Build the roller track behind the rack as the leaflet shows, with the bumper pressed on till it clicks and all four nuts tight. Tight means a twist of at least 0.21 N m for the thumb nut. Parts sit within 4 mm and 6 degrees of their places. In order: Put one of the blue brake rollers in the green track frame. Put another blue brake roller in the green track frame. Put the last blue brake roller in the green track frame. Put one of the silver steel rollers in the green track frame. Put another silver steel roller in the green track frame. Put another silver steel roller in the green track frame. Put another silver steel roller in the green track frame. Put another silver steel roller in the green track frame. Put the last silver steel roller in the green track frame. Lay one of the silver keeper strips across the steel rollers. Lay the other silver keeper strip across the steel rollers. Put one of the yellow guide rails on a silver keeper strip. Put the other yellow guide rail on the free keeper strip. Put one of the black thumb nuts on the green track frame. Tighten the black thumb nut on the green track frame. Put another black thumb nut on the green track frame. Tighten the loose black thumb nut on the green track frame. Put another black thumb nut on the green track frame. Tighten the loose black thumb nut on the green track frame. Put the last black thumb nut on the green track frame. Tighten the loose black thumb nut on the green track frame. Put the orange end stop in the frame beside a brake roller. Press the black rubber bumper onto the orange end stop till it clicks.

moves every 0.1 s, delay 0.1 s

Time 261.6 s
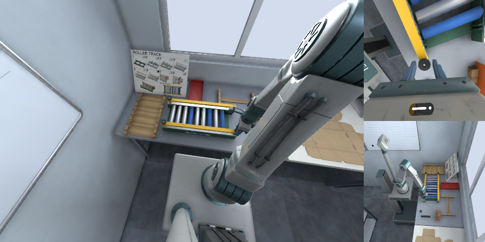C559 R581662328500600499540501592043e559526292

R500499500500445500500
R500500500500445500500
R500501500500449500500
R500500500500468500500
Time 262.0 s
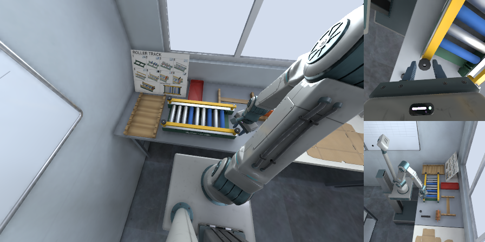C559 R581662328500600499453501588043e563526290

R500500500500488500500
R500500500500498500500
R500500500500500500460
R500500500500500500460
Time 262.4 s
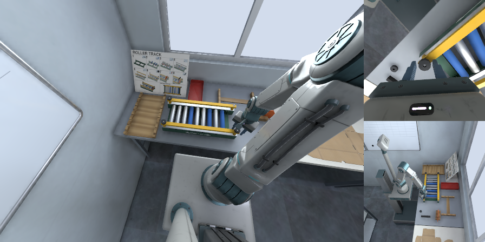C559 R581662328500600499429500571043e565526289

R500500500500500500469
hold
hold
hold
R500500499500522500500
